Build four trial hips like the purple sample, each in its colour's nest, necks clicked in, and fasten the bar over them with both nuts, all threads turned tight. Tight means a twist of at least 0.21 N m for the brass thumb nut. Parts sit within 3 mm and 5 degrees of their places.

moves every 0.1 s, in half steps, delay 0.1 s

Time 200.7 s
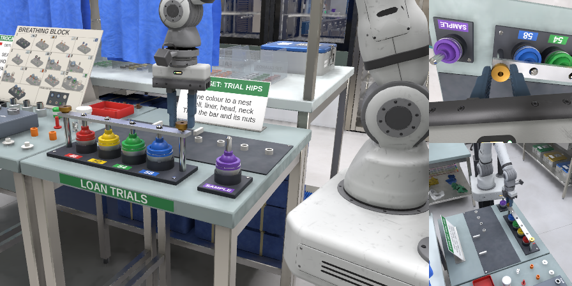C519 R483562464500600500405500533029e551446439

R501502499500610500500
R501502499500610500500
R501502499499610501500
R501502499499610501500
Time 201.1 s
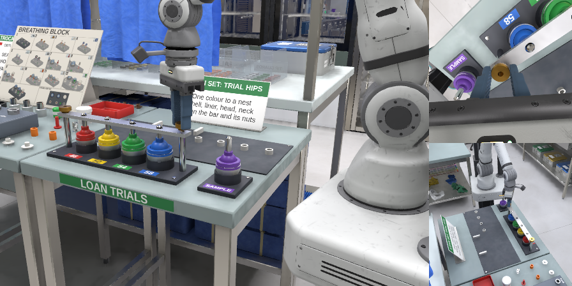C519 R483562464500600500456500590029e551446439

R503502497500610500500
R503502497499610499500
R503502497497610500500
R503502497497610500500
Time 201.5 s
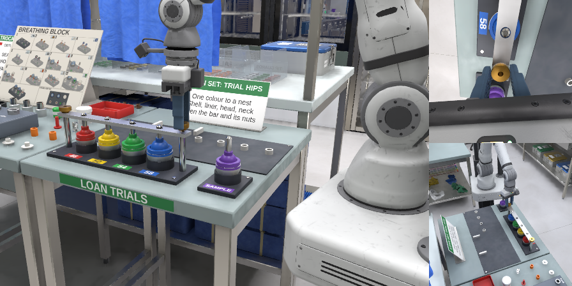C519 R483562465500600501532499595029e551446439

R501502496497612500500
R501502496499612501500
R501502496500610500500
R500502497499610501500
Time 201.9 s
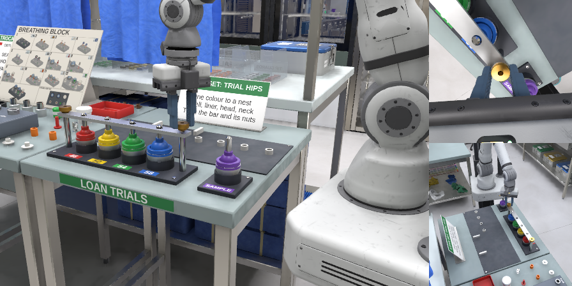C519 R483562465500600501590500544028e551446439

R500502497499610501500
R500502497499610501500
R500502497499610501500
R501502499499610501500
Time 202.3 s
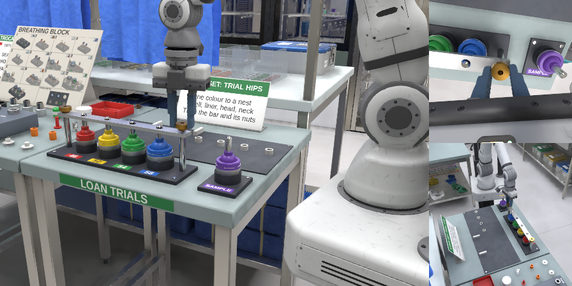C519 R483562464500600500595500467027e551446439

R501502499499610501500
R501502499499610501500
R501502499500610500500
R501502499500610500500
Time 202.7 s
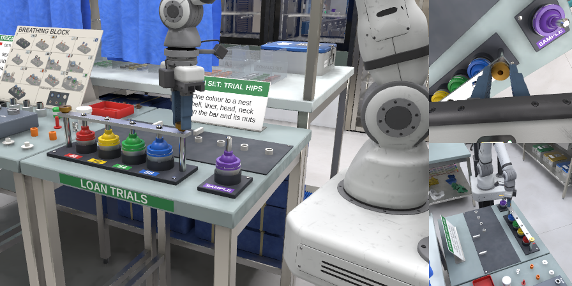C519 R483562465500600500543500410027e551446439

R501502499500602500500
R503502497500566500500
hold
hold
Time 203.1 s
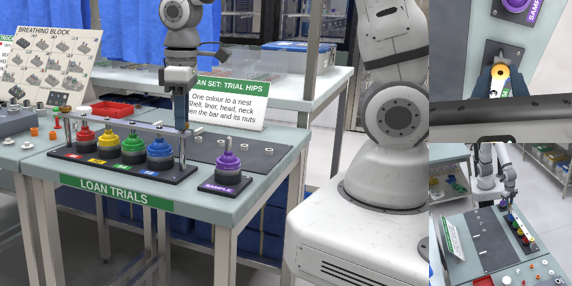C519 R483562465500600501486501401027e551446439

hold
R500498500500500500500
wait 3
R500500500500500500510
R500500500500500500509
hold
hold
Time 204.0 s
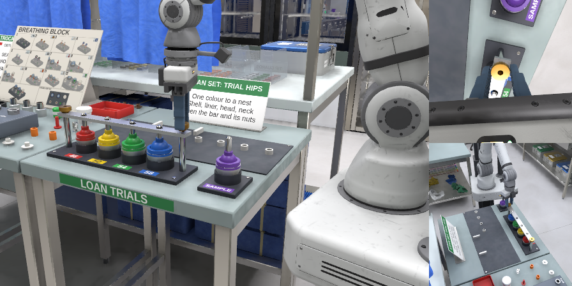C519 R483562465500600501486501401034e551446439

R501500499500484500500
R501502499500444500500
R501502499499408499500
R501500499499394499500
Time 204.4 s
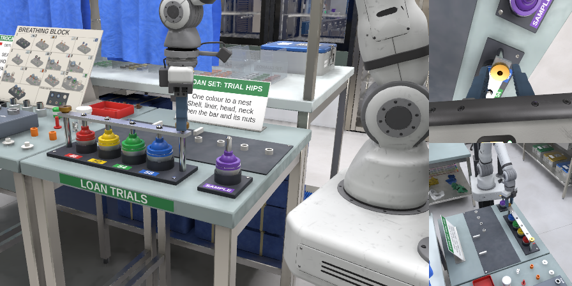C519 R483563464500600500512500401036e551446439

R500500500500392500500
R500500500500390500500
R500500500500390500500
R500500500500392500500
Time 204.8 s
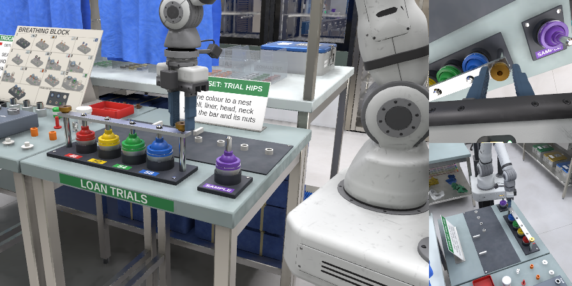C519 R483563464500600500579500438036e551446439

R500498500500392500500
R500498500501392499500
R500500500501390499500
R500500500500390500500
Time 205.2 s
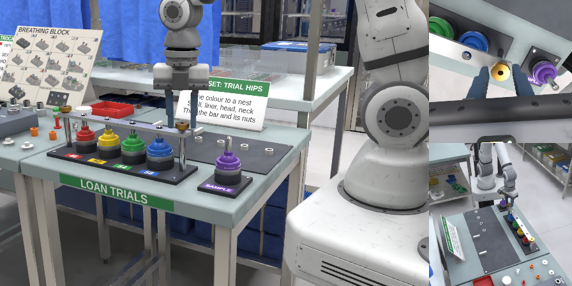C519 R483563464500600500599500511036e551446439

R500500500500392500500
R500500500500392500500
R500500500500390500500
R501500501500390500500
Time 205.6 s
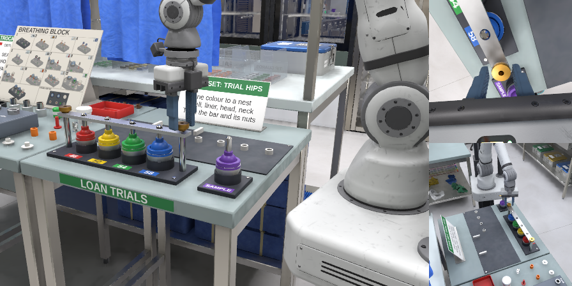C519 R483563464500600500562500579036e551446439

R501498501501392499500
R500498500501392499500
R499500499500392500500
R500500500500392500500
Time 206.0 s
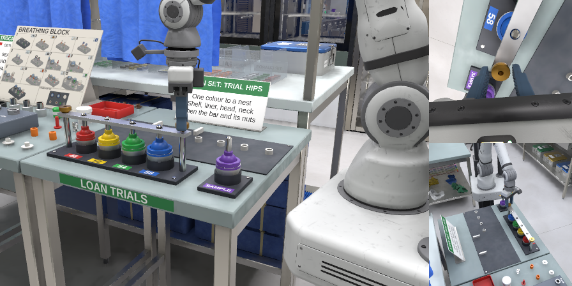C519 R483563465500600500488500599036e551446439

R500500500500390500500
R500498500500390500500
R500500500501392499500
R501500501501392499500
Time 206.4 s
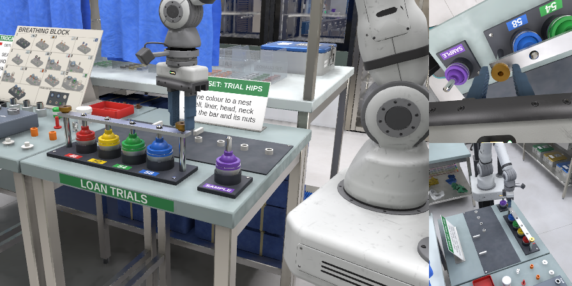C519 R483563465500600500421500562036e551446439

R500500500500390500500
R500498500500390500500
R500498500500392500500
R500500500500392500500
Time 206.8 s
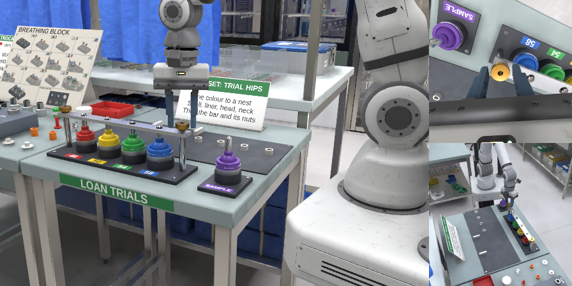C519 R483562465500600500401500488036e551446439

R500500500500408500500
R500500500500448500500
R500500500500482500500
hold
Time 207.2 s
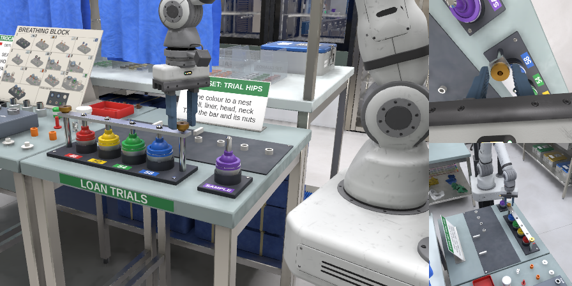C519 R483562465500600500420500440036e551446439

R500500500500500500487
hold
hold
R500498500
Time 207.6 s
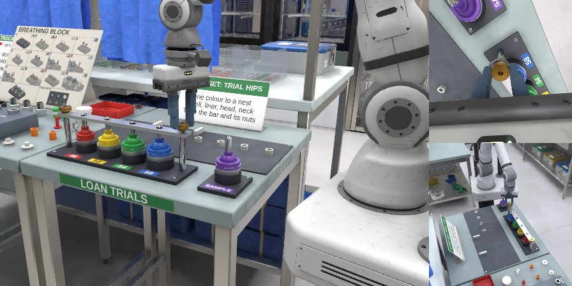C519 R483563465500600500420500440028e551447440

R500498500500518500500
R500498500500558500494
R500498500500592500500
R500498500500606500500
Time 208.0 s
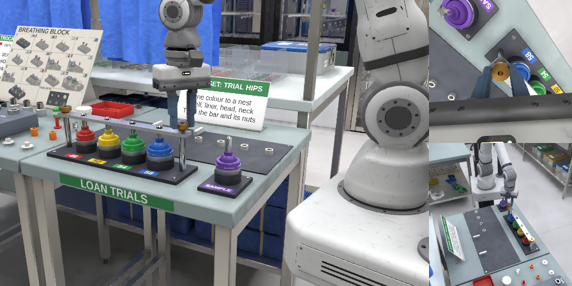C519 R483563465500600500407500463027e551447439

R500498500500608500500
R500498500501608501500
R500498500501608501500
R500500500499610501500
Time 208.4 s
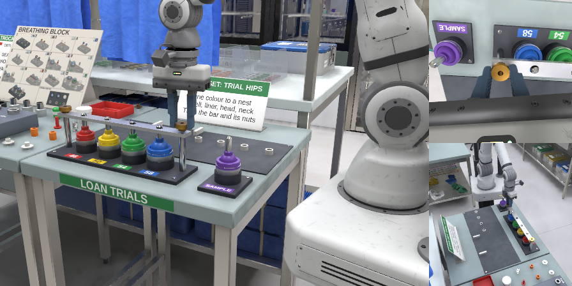C519 R483563465500600500408500539027e551446439

R500500500499610501500
R500500500500608500500
R500500500500608500500
R500500500500610500500
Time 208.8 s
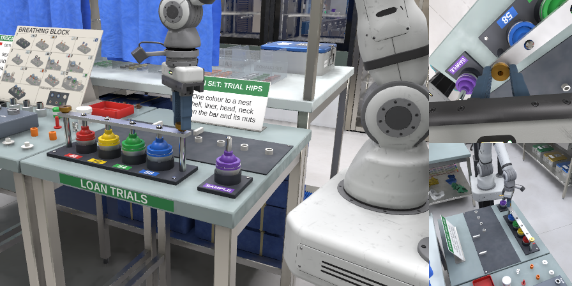C519 R483563465500600500462500592027e550447440

R500500500500610500500
R500500500501608501500
R500500500501608501500
R500500500499610501500
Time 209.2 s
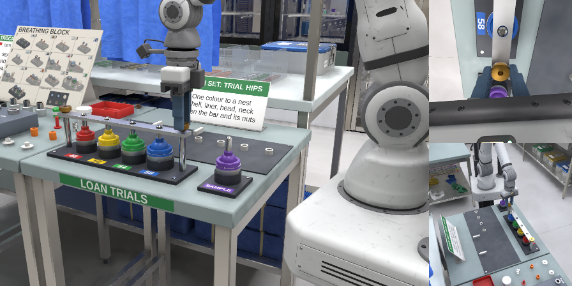C519 R483563465500600500538500592027e550447440

R500500500499610501500
R500500500500608500500
R500500500500608500500
R500500500501610501500
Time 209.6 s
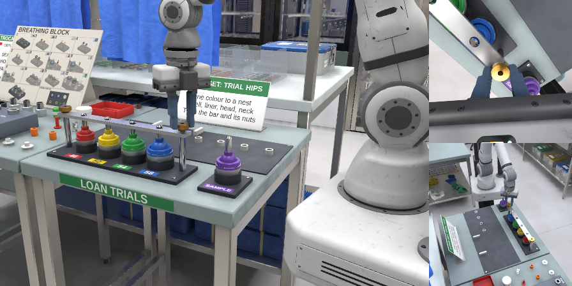C519 R483563465500600500592500538027e550447440

R500500500500610503500
R500500500499608501500
R500500500499608501500
R500500500500610500500
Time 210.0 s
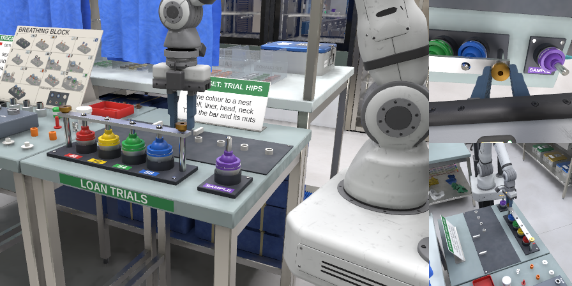C519 R483563465500600500592500462027e550447440

R500500500500610500500
R500500500501608501500
R500500500500608500500
R500500500499610501500
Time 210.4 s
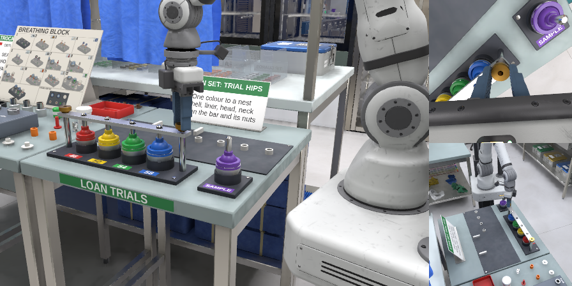C519 R483563465500600500538500408027e550447440

R500500500501594501500
R500500500500552500500
R500500500500516500500
hold
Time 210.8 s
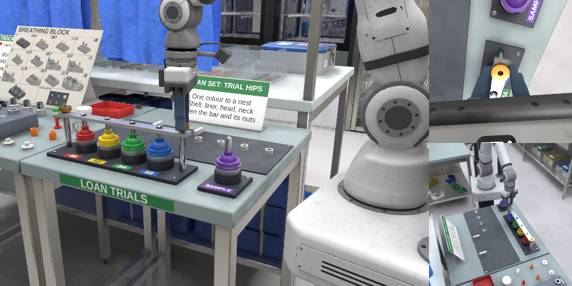C519 R483563465500600500486500401027e550447440

hold
R500500500500500500510
R500500500500500500509
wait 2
R500498500500484500500
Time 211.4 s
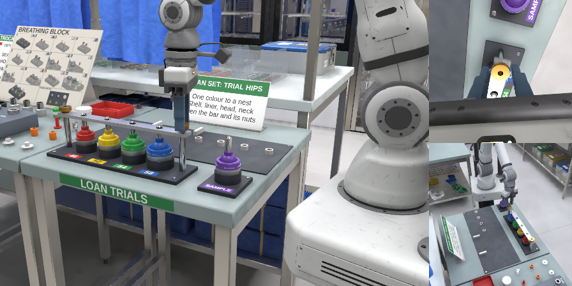C519 R483563465500600500486500401037e550447440

R500498500500444500500
R500500500500408500500
R500500500500394500500
R500500500500392500500
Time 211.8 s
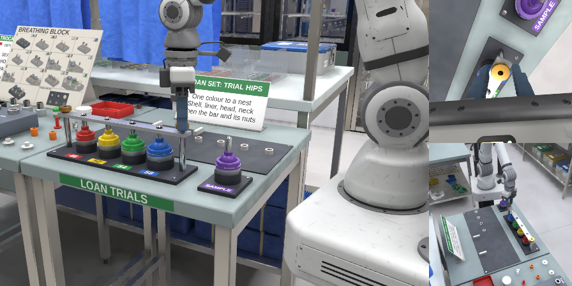C519 R483563465500600500522500402036e550447440

R500500500500390500500
R500500500500390500500
R500500500500392500500
R500500500500392500500
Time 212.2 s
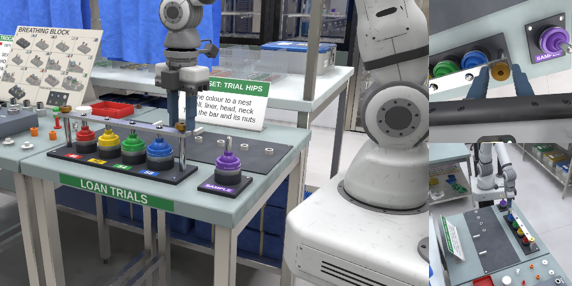C519 R483563465500600500584500446036e550447440

R500500500500392500500
R500500500501390499500
R500498500501390499500
R501498499500392500500
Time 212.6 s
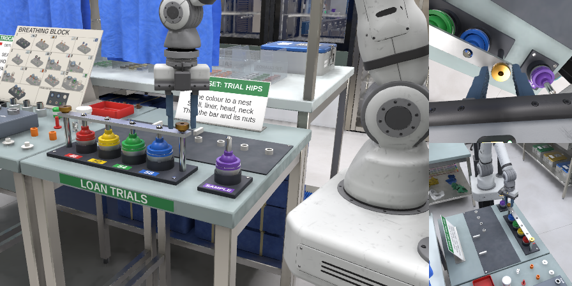C519 R483563465500600500598500522036e550447440

R500500500500392500500
R501500501500392500500
R500500500500390500500
R500500500500390500500
